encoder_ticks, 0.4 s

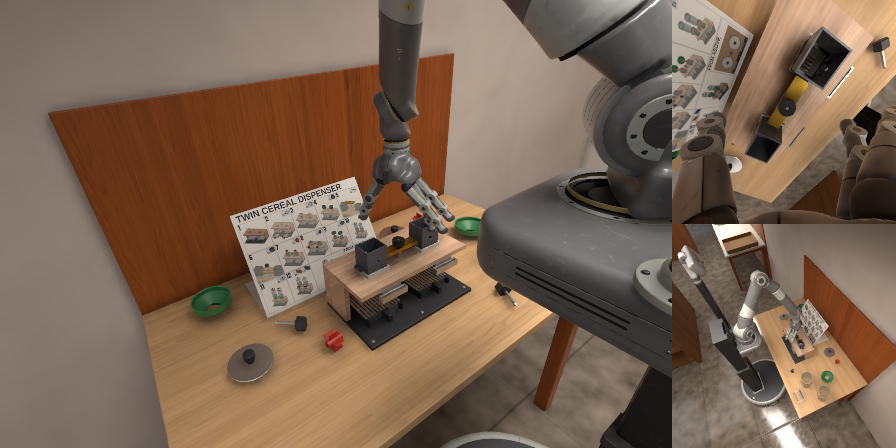R joints -33 38 -37 124 34 37 106, 495 3 257, 0 -1 -100, -88 -47 0, 152, tips 0 -92 176, 30 124 157, 0 90 179, -30 123 159. Torso joints 920. Base. Camera -93 524 678, 76 -44 -48, -54 -84 -8
1675,2477,1631,3459,2433,2465,3256,152,0,-92,176,30,124,157,0,90,179,-30,123,159,920,0,0,2048

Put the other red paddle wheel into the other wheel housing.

1685,2428,1651,3468,2359,2467,3139,126,0,-76,176,30,125,157,0,70,178,-30,124,157,920,0,0,2048
